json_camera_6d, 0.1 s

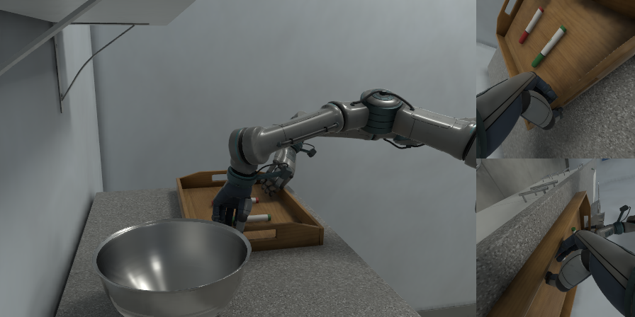R 96 88 1315, -63 73 25, 9 39 -92, 32, tips 15 24 122, 21 71 123, 4 71 123, -12 71 119, -28 73 108. L -5 179 974, -9 98 -16, 26 -13 -96, 7, tips 16 -37 119, 19 -59 121, 4 -60 120, -12 -63 120, -27 -65 108. Camera 455, 0 -97 -25
{"right": {"position": [0.096, 0.088, 1.315], "rotation": [0.769, 0.558, 0.313, 0.088, 0.392, -0.916], "gripper": 0.032, "thumb": [0.015, 0.024, 0.122], "index": [0.021, 0.071, 0.123], "middle": [0.004, 0.071, 0.123], "ring": [-0.012, 0.071, 0.119], "little": [-0.028, 0.073, 0.108]}, "left": {"position": [-0.005, 0.179, 0.974], "rotation": [0.962, 0.128, 0.240, 0.256, -0.127, -0.958], "gripper": 0.007, "thumb": [0.016, -0.037, 0.119], "index": [0.019, -0.059, 0.121], "middle": [0.004, -0.060, 0.120], "ring": [-0.012, -0.063, 0.120], "little": [-0.027, -0.065, 0.108]}}

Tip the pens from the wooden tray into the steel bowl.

{"right": {"position": [0.094, 0.091, 1.316], "rotation": [0.771, 0.554, 0.313, 0.090, 0.392, -0.916], "gripper": 0.032, "thumb": [0.015, 0.024, 0.122], "index": [0.021, 0.071, 0.123], "middle": [0.004, 0.071, 0.123], "ring": [-0.012, 0.072, 0.119], "little": [-0.028, 0.074, 0.108]}, "left": {"position": [-0.009, 0.186, 0.977], "rotation": [0.963, 0.125, 0.238, 0.253, -0.130, -0.959], "gripper": 0.000, "thumb": [0.022, -0.072, 0.098], "index": [0.021, -0.041, 0.115], "middle": [0.004, -0.055, 0.118], "ring": [-0.012, -0.061, 0.120], "little": [-0.027, -0.063, 0.108]}}
